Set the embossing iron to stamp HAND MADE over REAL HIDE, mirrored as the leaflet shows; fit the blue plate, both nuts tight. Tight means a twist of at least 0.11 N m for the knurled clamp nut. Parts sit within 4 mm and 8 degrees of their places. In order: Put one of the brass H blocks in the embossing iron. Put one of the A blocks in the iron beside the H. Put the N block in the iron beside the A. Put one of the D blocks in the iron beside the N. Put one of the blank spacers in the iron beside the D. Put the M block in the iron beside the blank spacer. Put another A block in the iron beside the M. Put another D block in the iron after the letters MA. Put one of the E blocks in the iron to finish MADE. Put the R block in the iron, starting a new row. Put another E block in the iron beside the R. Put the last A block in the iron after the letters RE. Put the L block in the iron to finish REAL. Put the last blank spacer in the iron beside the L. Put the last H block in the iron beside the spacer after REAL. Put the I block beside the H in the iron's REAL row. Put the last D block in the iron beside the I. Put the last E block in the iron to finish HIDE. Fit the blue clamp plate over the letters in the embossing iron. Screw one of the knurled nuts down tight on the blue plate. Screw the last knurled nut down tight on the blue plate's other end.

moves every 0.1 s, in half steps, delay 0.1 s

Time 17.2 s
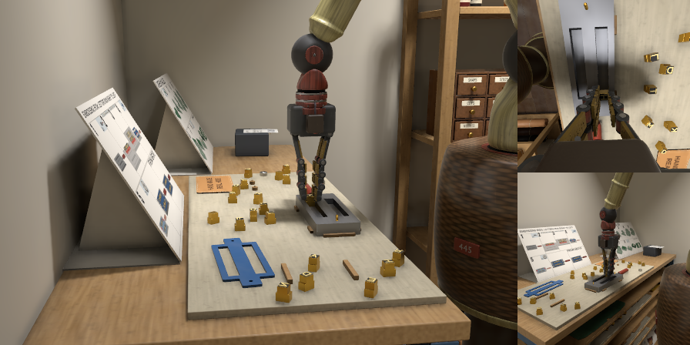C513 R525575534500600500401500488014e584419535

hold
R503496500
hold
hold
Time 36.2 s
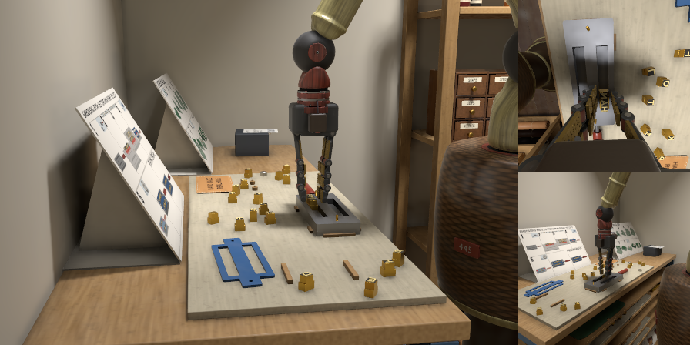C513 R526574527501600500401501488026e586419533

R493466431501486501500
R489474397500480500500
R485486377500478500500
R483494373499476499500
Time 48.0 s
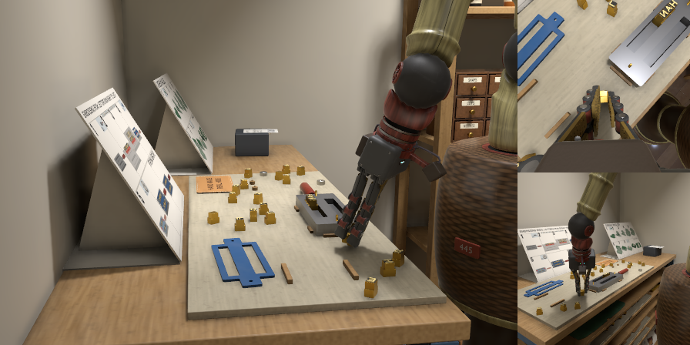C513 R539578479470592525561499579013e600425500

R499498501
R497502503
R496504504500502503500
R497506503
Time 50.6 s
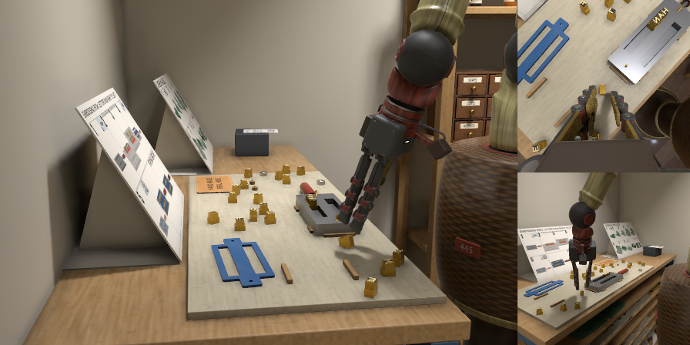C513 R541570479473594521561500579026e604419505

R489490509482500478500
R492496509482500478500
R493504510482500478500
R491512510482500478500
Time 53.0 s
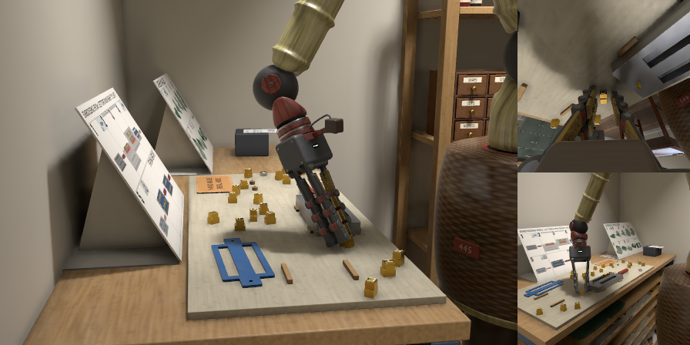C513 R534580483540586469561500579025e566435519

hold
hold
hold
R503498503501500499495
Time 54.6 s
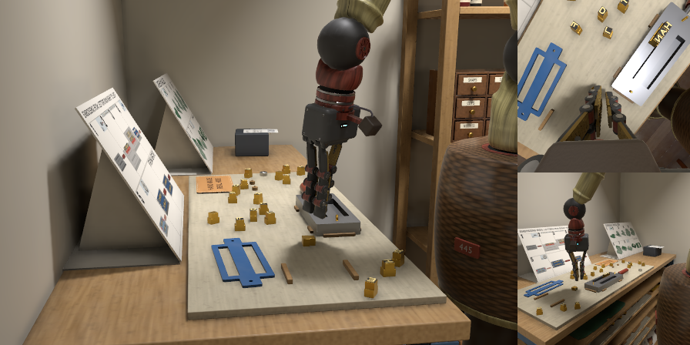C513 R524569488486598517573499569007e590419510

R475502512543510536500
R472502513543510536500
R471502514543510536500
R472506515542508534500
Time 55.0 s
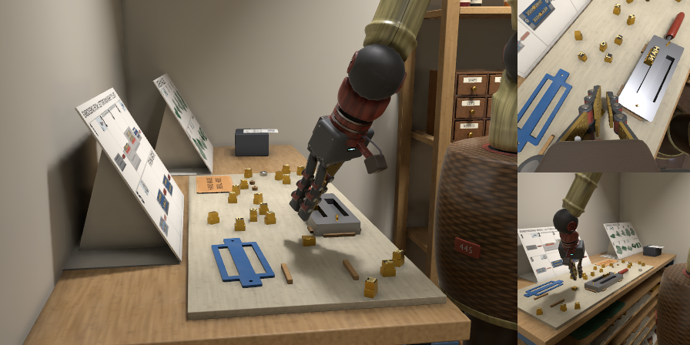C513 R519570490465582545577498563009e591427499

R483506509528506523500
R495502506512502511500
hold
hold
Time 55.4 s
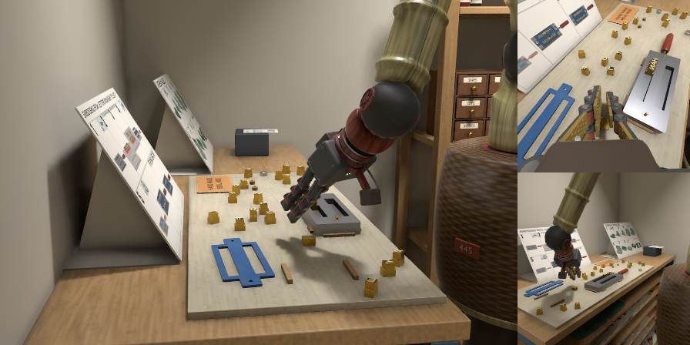C513 R515571491456568559580499560009e588436490

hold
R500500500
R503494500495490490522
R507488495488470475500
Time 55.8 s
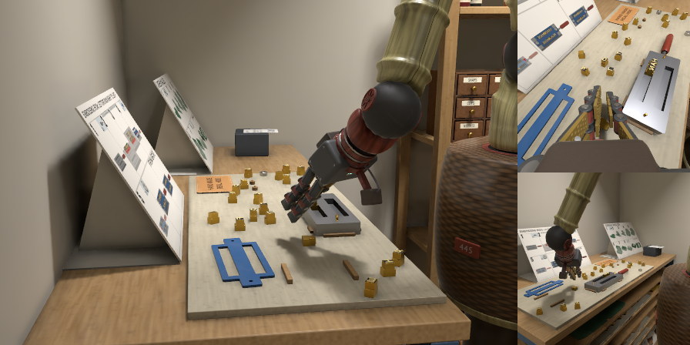C513 R516571491456568558579499561009e588436490

R511482494480456463500
R514484494478450458500
R511488491478452458500
R507492490479454461500
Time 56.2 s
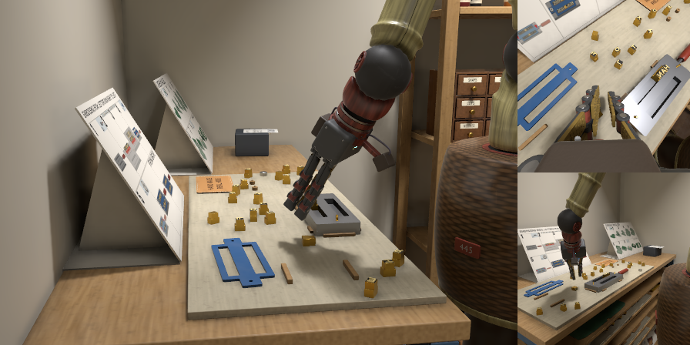C513 R518569489462585536555490583019e593426500

R502496489480456463500
R502498491483460465500
R504500493483462468500
R505500494483462468500
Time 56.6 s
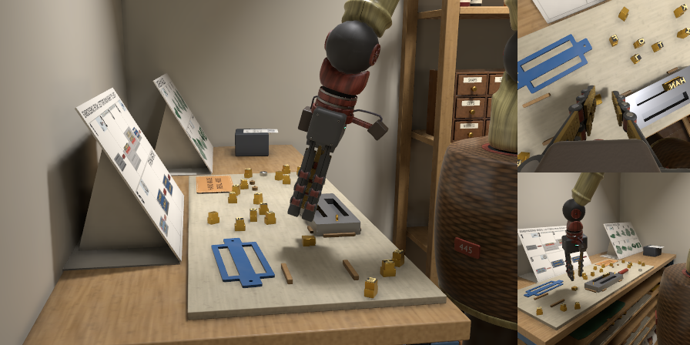C513 R519569487478596515524490596031e590418508

R505502494483462468500
R502504491483464468500
R503502494489476479500
hold
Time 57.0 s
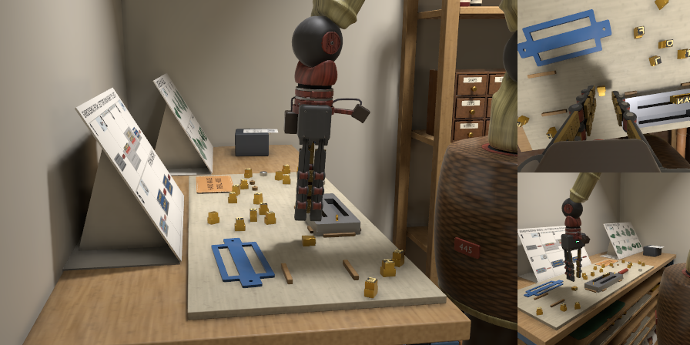C513 R520569485498600501497499600031e583418511

hold
hold
R501498501
R500498500499500499500
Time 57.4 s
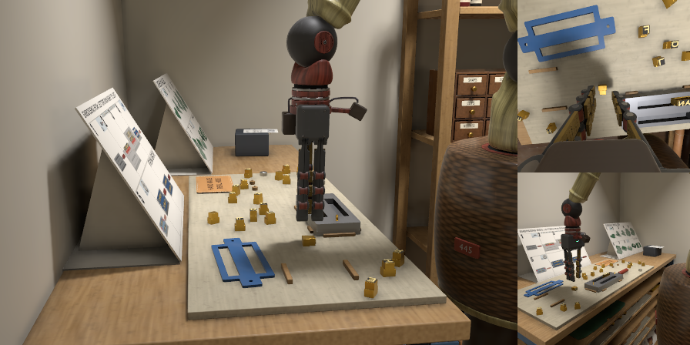C513 R520569485500600501496499600031e582419512

R500502500
R499506501499500499500
R500514500
R499522499
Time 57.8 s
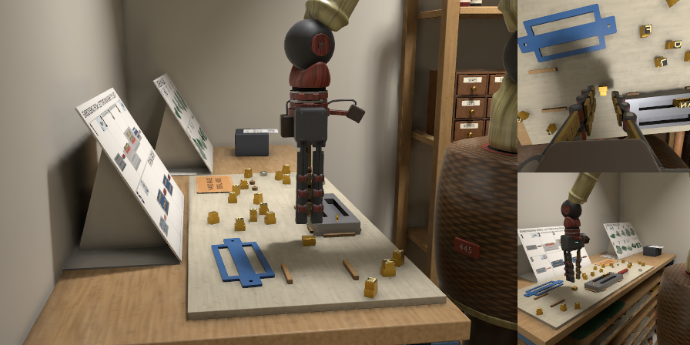C513 R520571484501600500495500600031e581420511

R500528500
R501528501
R501522501500498500500
R501518501
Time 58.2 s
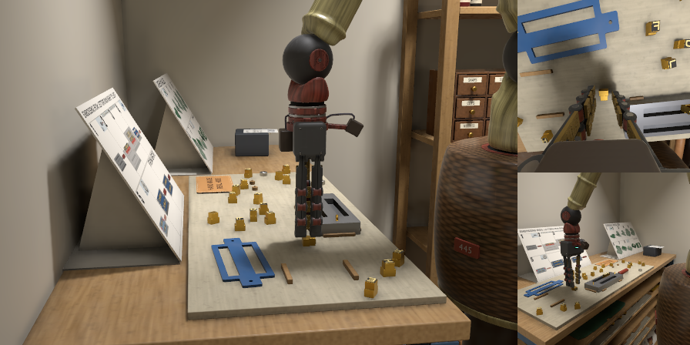C513 R519577484501600500495500600031e577423510

R501516501500500500500
R501514501
R500508500500500500484
R501502501
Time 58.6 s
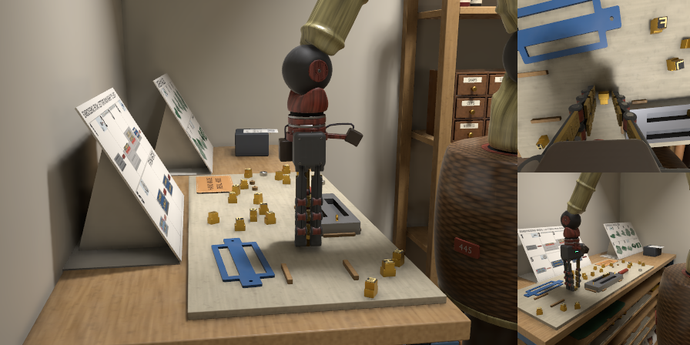C513 R519581484501600500495500600031e575425509

hold
hold
hold
hold
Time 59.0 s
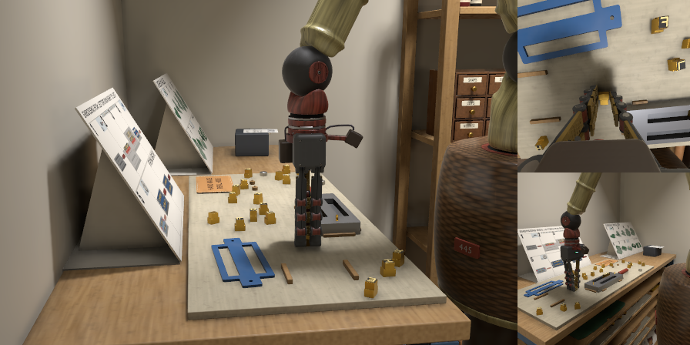C513 R520581484501600500495500600019e574426508

hold
hold
R501488501500500500494
R501468501
R500450500499508501500
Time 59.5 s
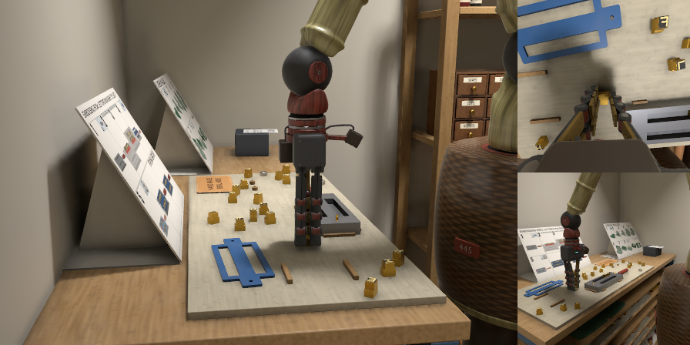C513 R520581484501600500495500600019e575426509

R501440499500522500500
R501450493500544500500
R501466487500568500500
R501490484500584497500
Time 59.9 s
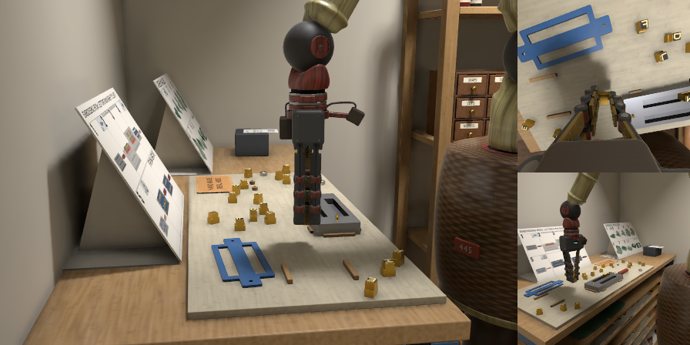C513 R520570483501600500511500599019e580420511

R501506482500590497500
R502526486500576500500
R502546491499554501500
R503550497499530501500
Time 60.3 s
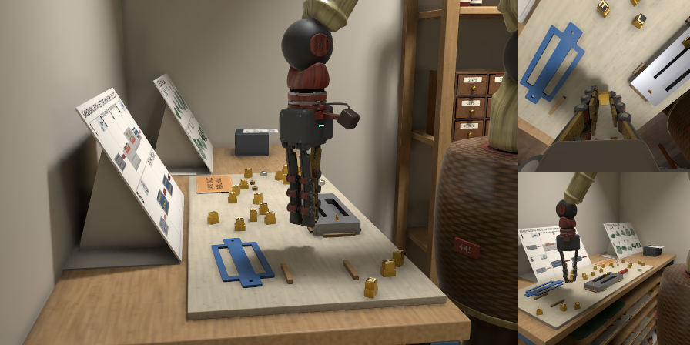C513 R519572479501600500565499576019e579422508

R501534501499512501500
R501516501
R501508501
R501506501500500500515
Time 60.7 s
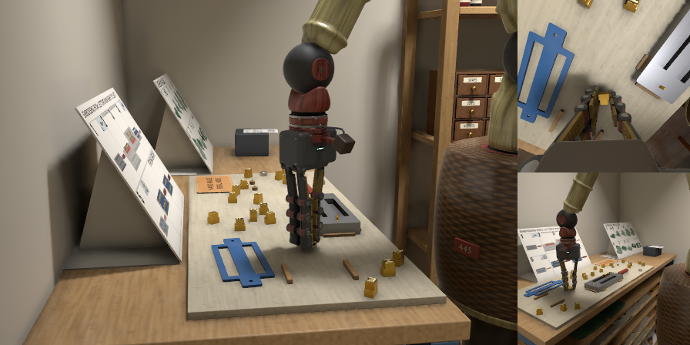C513 R520580479501600500575500566019e575426506

R501502501500500500512
hold
hold
hold
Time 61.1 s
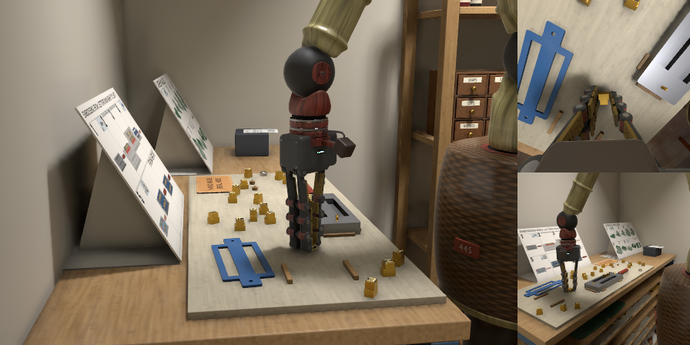C513 R520581479501600500575499566025e575427506

hold
R500484503
R500464503
R500448503
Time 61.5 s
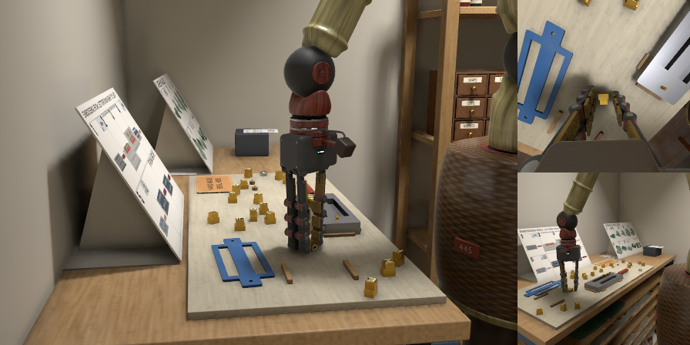C513 R520581479501600500575499566031e575426506

R503444503
R501456501
hold
hold
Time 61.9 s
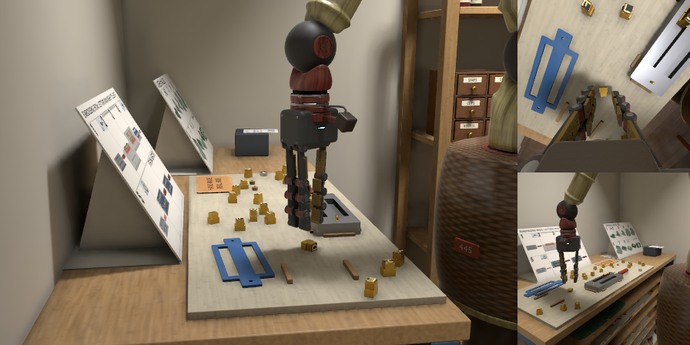C513 R520570479500600499575500566031e581421509

hold
hold
R512500492516500512500
R521504484532498524500
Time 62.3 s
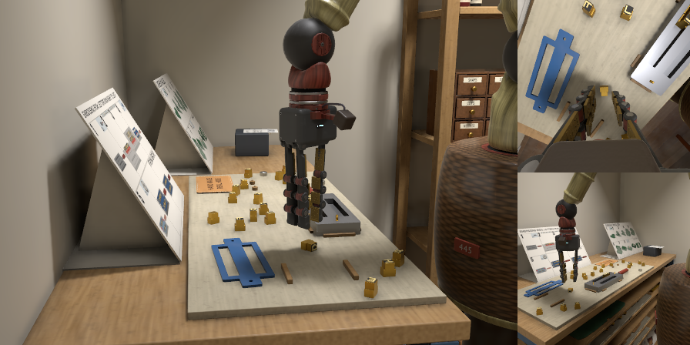C513 R520570479501600500575499566031e580421509

R527508473537496531500e528510431
R522510474534496531500e523518431
R509520487521498522500e503524449
R497530503e483528471
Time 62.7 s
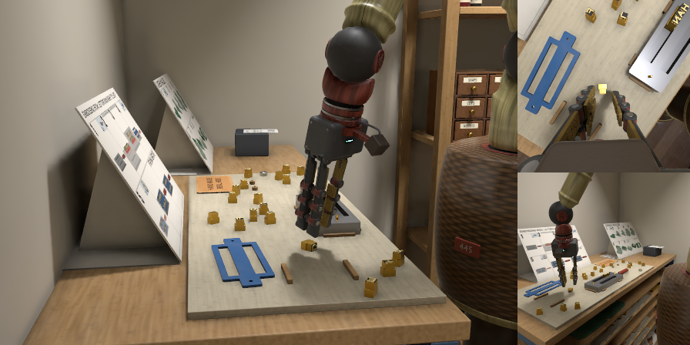C513 R524572475482596522574498567031e587422497

R491530513
R495524512
R499514507
R502508504500500500484
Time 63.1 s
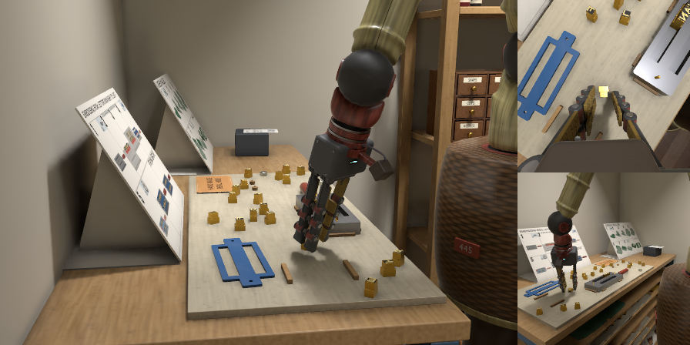C513 R522579476478594525574499567031e584426494

hold
hold
hold
hold
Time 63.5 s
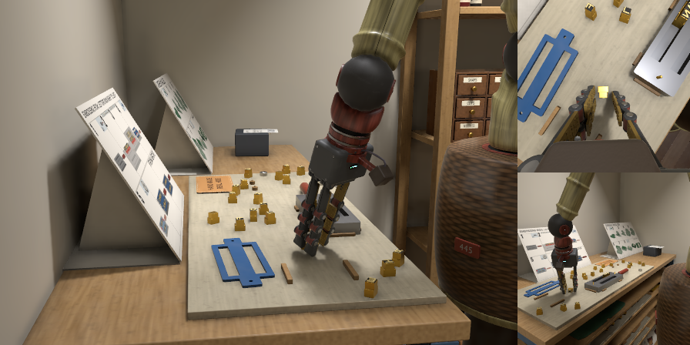C513 R523580476478594526574499567030e583427493

hold
hold
hold
R500492503500500500494
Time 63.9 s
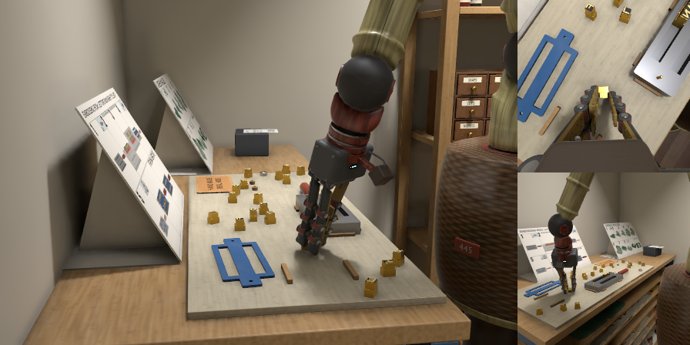C513 R523580476478594526574499567019e583427493

R500474503
R500454503497500497500
R498446509484500485500
R495450514469500472500
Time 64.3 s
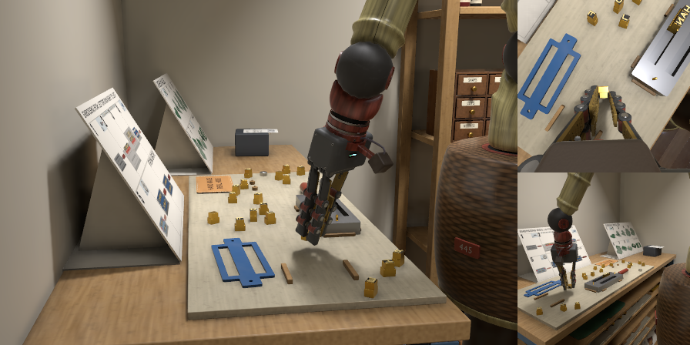C513 R523574476479595524574499568019e585424495

R489468515462500465500
R489488515457502464500
R489500512457502464500
R489500512457500464500
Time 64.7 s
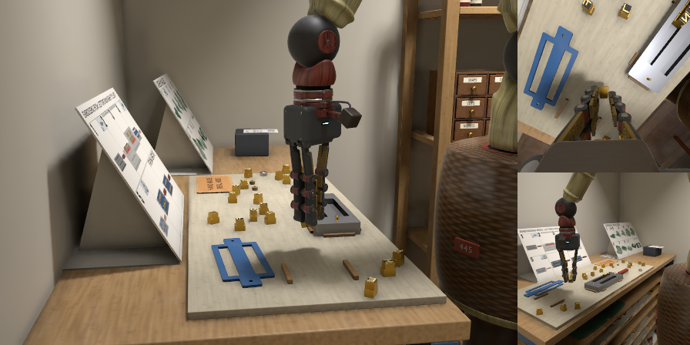C513 R521569478504600497574498567019e581419508

R492500512457500464500
R493502513457500464500
R493502510457500464500
R493504510457502464500
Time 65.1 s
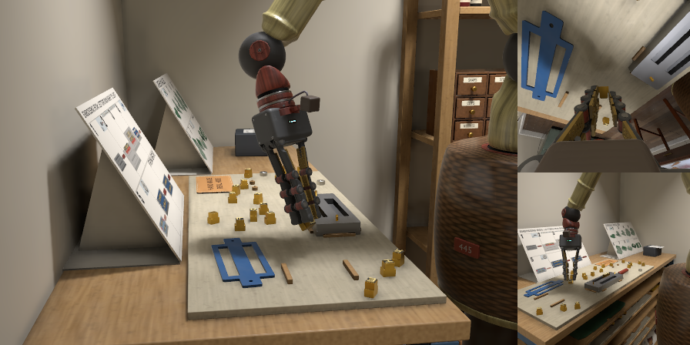C513 R519570480530590470573498568019e567427517

R495506509457502464500
R496508510459502468500
R500520506474500478500
R503534503
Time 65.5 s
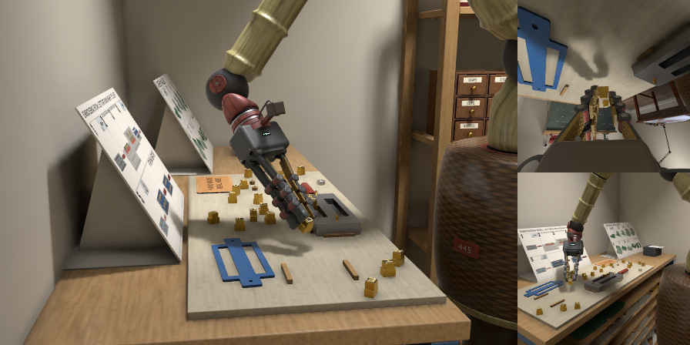C513 R517571482549569447574499567019e552441526

R506534497
R506522497
R503510500
hold
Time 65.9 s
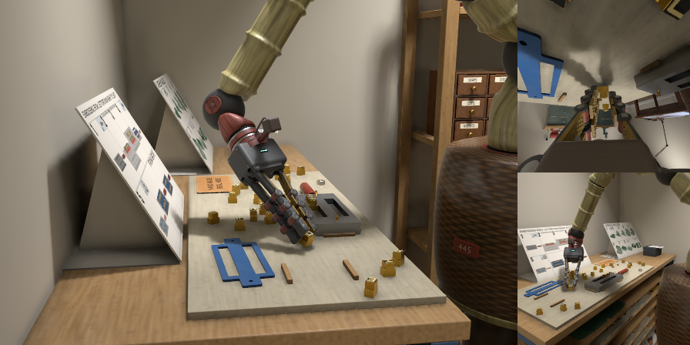C513 R517578482551567446574499568019e547449527

hold
hold
R504496498
hold
R504498498
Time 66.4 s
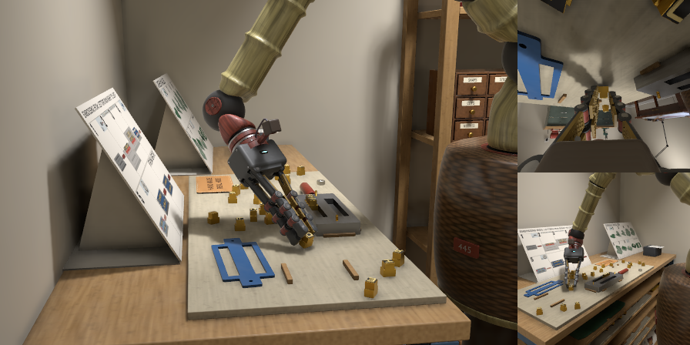C513 R517578482551567446574499568019e547449527

R504502496499500501500
R505504494
R504504496
R504496498
